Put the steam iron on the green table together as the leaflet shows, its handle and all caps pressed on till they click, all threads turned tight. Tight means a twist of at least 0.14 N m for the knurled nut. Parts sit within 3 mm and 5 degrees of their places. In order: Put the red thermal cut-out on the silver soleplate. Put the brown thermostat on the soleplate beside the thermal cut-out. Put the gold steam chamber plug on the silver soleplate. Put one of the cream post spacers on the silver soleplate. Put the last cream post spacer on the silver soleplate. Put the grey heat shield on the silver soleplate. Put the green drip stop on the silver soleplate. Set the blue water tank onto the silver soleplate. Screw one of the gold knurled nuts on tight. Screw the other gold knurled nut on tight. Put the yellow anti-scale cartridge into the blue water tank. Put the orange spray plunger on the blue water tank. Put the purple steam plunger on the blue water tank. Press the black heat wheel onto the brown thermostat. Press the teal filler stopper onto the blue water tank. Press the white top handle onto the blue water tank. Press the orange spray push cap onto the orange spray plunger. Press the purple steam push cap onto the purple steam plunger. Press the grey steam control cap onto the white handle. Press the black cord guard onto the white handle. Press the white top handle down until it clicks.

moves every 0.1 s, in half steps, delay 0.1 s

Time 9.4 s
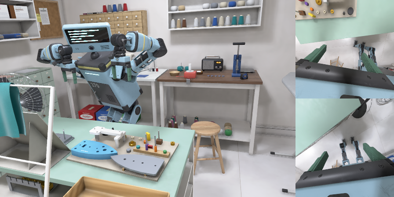C518 R362591629500600500422500563110e302549678 L459576566500600500422500563110e515539617

hold
B500501500
B501504501
B502509503
B502514505
B503518506
B504522508
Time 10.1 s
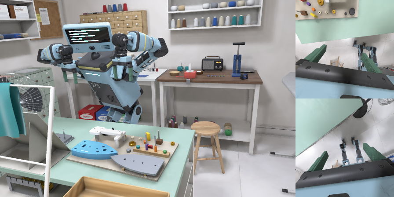C518 R364591627500600500422500562110e305549674 L462576564500600500422500562110e518539615

B505526509
B505529510
B505532510
B506534511
B506536512
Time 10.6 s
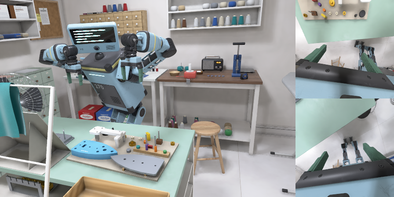C518 R378591612500600500419500559110e318549656 L479576553500600500419500559110e534539605

B506537513
B507538513
B507538513
B507538513
B506537513
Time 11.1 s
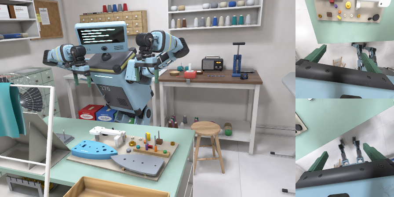C518 R395591597500600500417500556110e331549640 L497576542500600500417500556110e548539598

B506536512
B506534511
B505531511
B505528510
B505525508
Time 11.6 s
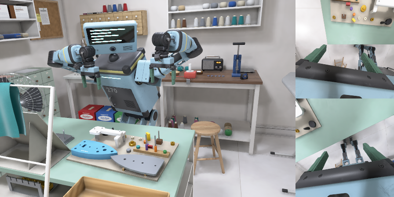C518 R414591580500600500414500552110e349549619 L519577531500600500414499552110e568539588

B504522507
B503518506
B502513505
B501508503
B501504501
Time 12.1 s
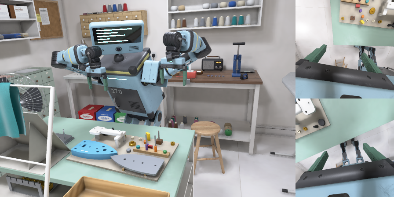C518 R423591573500600500413500550110e357549611 L530577526500600500413499550110e576539585

hold
B500501501
B500502501
B501503501
B501504501
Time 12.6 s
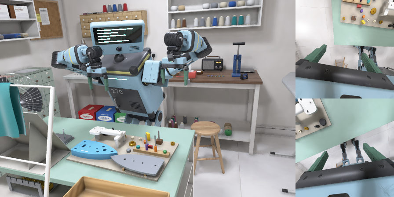C518 R424591573500600500413500549110e357549610 L530576526500600500413500549110e577539585

B501505502
B501506502
B501506502
B501507502
B501508503
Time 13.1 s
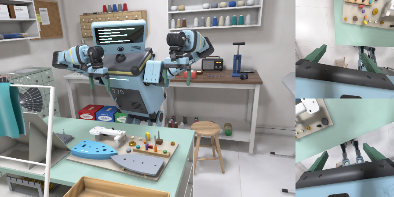C518 R426591570500600500413500549110e360549608 L533576524500600500413500549110e579539584

B502509503
B502509503
B502509503
B501509503
B502510503
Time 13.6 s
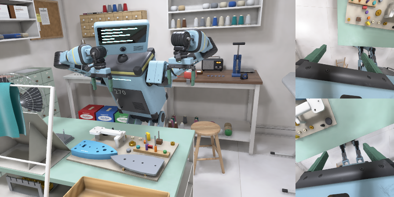C518 R431591567500600500412500548110e365549603 L539576522500600500412500548110e585539581

B502511504
B502511504
B502511504
B502511503
B502510503
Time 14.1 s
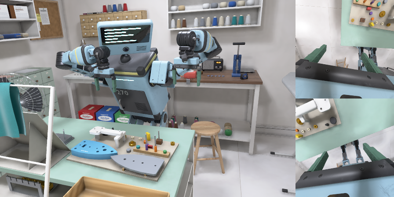C518 R437591562500600500411500547110e370549598 L545576519500600500412500547110e590539579

B502510504
B502510504
B501510503
B501510503
B502509503
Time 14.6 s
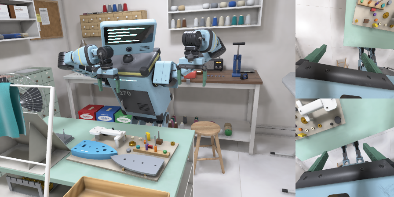C518 R442591559500600500411500546110e374549594 L550576517500600500411500546110e594539578

B502509503
B502508503
B501507503
B501506502
B501506502
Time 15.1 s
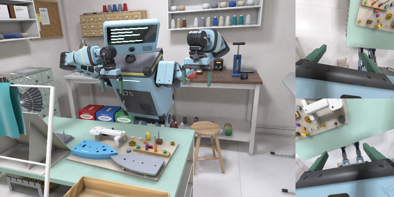C518 R447591555500600500410500544110e379549589 L556577514500600500410500544110e599539576

B501505502
B501504501
B501503501
B500503501
hold
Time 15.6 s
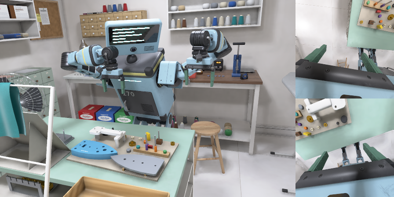C518 R449591554500600500410500544110e380549588 L558576513500600500410500544110e601539575

hold
hold
hold
hold
hold
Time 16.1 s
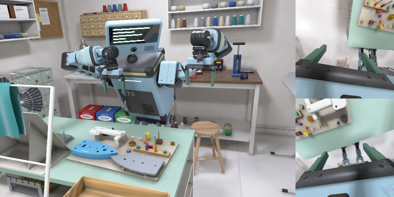C518 R449591554500600500410500544110e381549588 L559576513500600500410500544110e602539575

hold
hold
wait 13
B500501501
B498505508
B494513520
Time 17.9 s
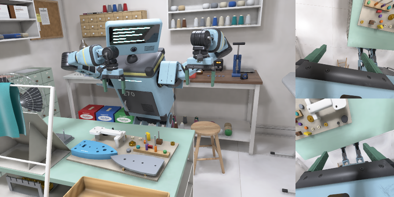C518 R450591554500600500410500544110e381549587 L559576514500600500410500544110e602539575

B490521533
B487527541
B486529543
B487528541
B490522534
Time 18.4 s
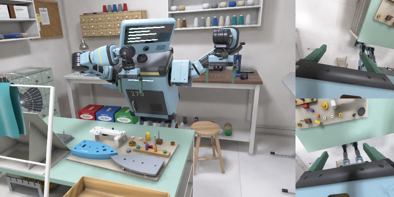C518 R479591550500600500405500530110e405549573 L593577526499600500405499530110e625539594

B493515523
B497507511
B500504508
B501509517
B501517531
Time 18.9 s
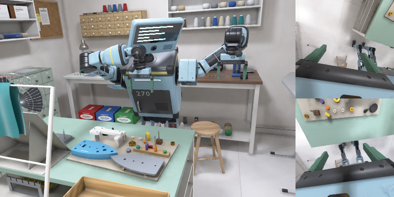C518 R488591549500600500403500525110e414549568 L603576532500600500403500525110e632539600

B501525542
B501530550
B501533555
B501533557
B501532555
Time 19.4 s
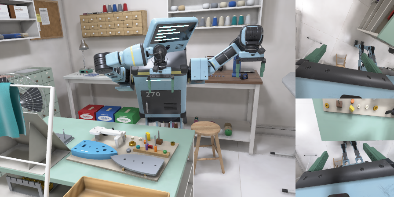C518 R522591543500600500400500505110e446549547 L638576548500600500400500505110e654539622

B501529549
B501523540
B500516529
B500509517
hold
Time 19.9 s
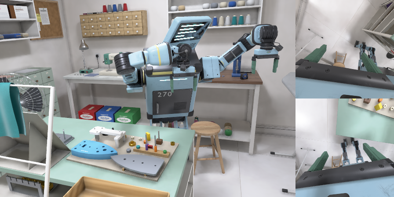C518 R546591543500600500400500492110e469549537 L660577564499600500400499492110e665539639

hold
hold
hold
hold
hold
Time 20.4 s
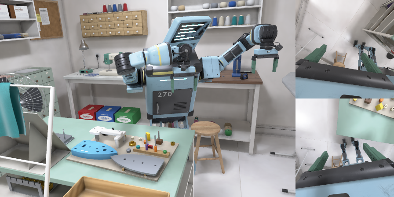C518 R545591543500600500400500492110e469549537 L660576564500600500400500492110e665539639

R500490500e503504496 L500490500e506502499
R498474501498500501500e506504493 L499474503498500501500e514496498
R501456502e509492496 L499458503497500499500e515482499
R501444502497500499500e509480500 L499446503e513468499
R499442503e507474506 L499442503498500501500e508460498
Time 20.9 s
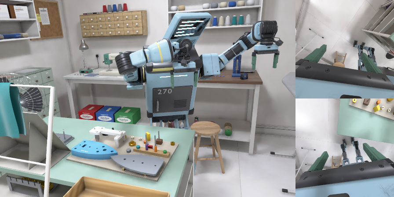C518 R545584544500600499400500492110e470549537 L660569565500600499400500492110e667538639

R498448501e504470509 L501448502e505458502
R500456500e503470512 L501456502e504458500
R500462500e503472512 L500462500e504458500
R500466500e502474514 L499464498e503456501
R500474500e502482514 L500472496502500499500e504456498
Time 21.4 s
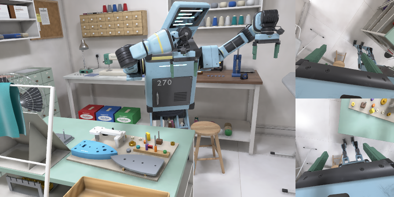C518 R545570544500600498400500492110e472539540 L660555565499600498400499492110e669524639

R500488496503500501500e504496514 L499486494e505462496
R500502496e504512505 L501500493503500501500e504482494
R500508496503500501500 L500506496503500501500e501498493
hold
R501492502
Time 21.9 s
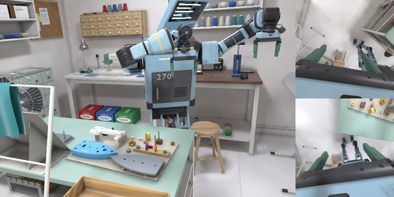C518 R545570543500600501400500492110e472541541 L660555564499600501400499492110e669519638

hold
R496504495500502500500
R484518481500504500500e474494501
R468534464500508500460e452484505
R450550446500510500460e434492505
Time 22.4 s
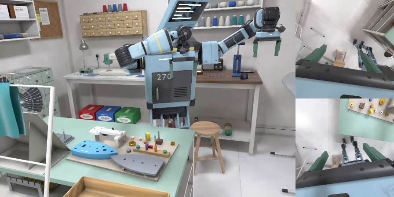C518 R543572541500600500400500494108e470540541 L660554564499600500400499492110e669519638

R436562430499514498460e430518502
R431570424500516500460e433540498 L500500500
R429568420500516500464e439542502
R429574420500516500500e444544504
R430568422497516499500
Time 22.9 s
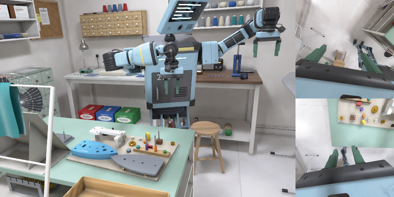C518 R525589522500600501400500508036e453546542 L660554564499600500400499492110e669519638

R431574424498516501500
R431576424500516500500
R434580425500516500500
R437584428498516501500 L500500500
R443590434498516501500
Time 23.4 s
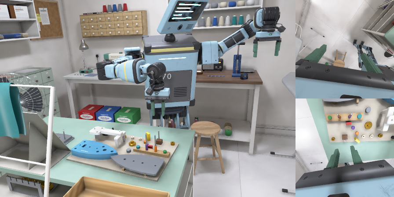C518 R507610501500600500403500522036e443557544 L660554564499600500400499492110e669519638

R449592444500514500500
R463594460500514500500
R479580474498512501500
R492552488
R498526496497502499500
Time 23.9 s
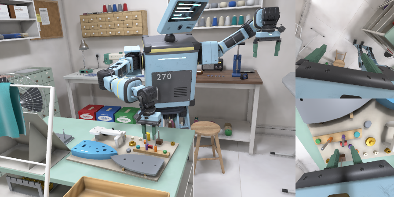C518 R496633490500600501406500534036e442570545 L660554564499600500400499492110e669519638

hold
R500502500
hold
hold
R501512497
R502524495
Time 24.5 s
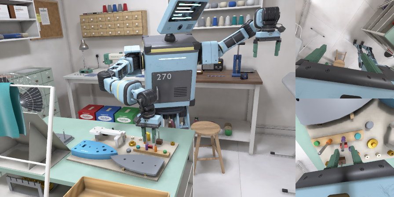C518 R496636489500600499406500534036e443572545 L660554564499600500400499492110e669519638

R502530495
R501524497
R500514500
hold
hold
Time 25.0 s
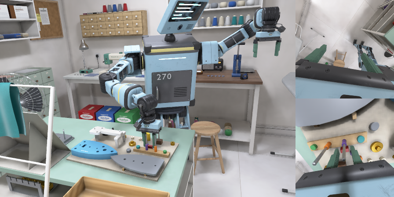C518 R497641489500600500406500534036e444574545 L660554564499600500400499492110e669519638

R500500500501500502465
hold
hold
R500498500
hold
hold
R500500500
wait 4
R498500501
hold
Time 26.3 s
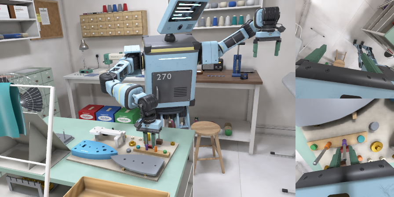C518 R497641489500600500406500534025e444574545 L660554564499600500400499492110e669519638

hold
hold
R500482500
R500462500
R500438500
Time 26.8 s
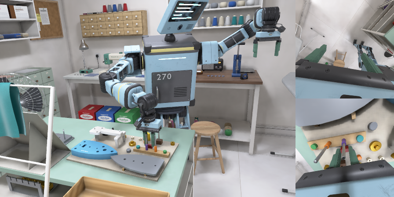C518 R496639489499600500406500534025e444574545 L660554564499600500400499492110e669519638

R495424504e486458498
R464416508
R425422515
R395444521
R378470527
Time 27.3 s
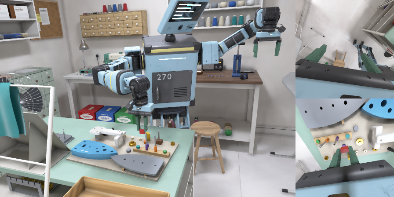C518 R483618492500600499406500534025e430563549 L660554564499600500400499492110e669519638

R371488527e410490558
R371494527e416490562
R373498527e426494564
R371502527e433498565
R371498527e440496566
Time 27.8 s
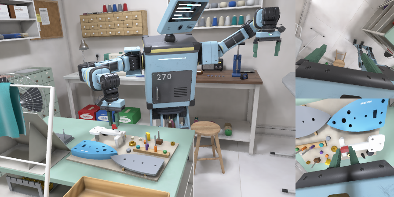C518 R452616499500600500406500534025e412562563 L660554564499600500400499492110e669519638

R371502527
R371500527
R371500527
R371498527
R371500527
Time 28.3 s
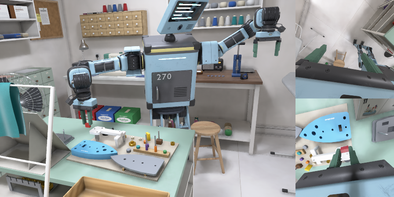C518 R413616508500600500406500534025e397562583 L660554564499600500400499492110e669519638

R371506527
R373514527
R379530524
R387548522
R415568516e500508500
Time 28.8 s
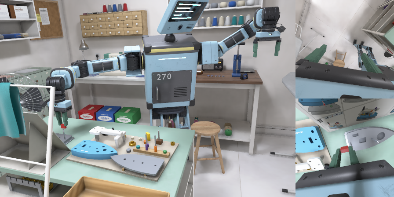C518 R383621514500600500406500534025e394562591 L660554564499600500400499492110e669519638

R447578509
R475564503
R492540502
R500518500
hold
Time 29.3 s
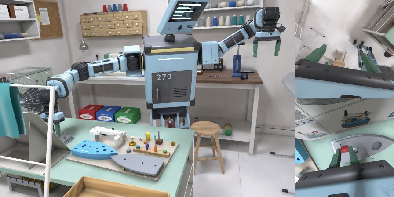C518 R373636516499600500406499534025e394566589 L660554564499600500400499492110e669519638

hold
hold
R500504500
R499508498
R498510496500502500500
R499510494
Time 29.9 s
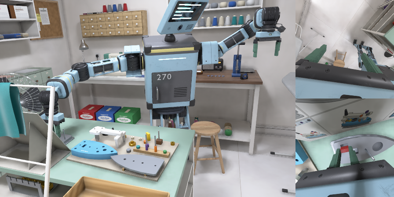C518 R373638516499600500406499534025e394566589 L660554564499600500400499492110e669519638

R500510496
R499510498498500501500
R498512501
R498512501
R500512500
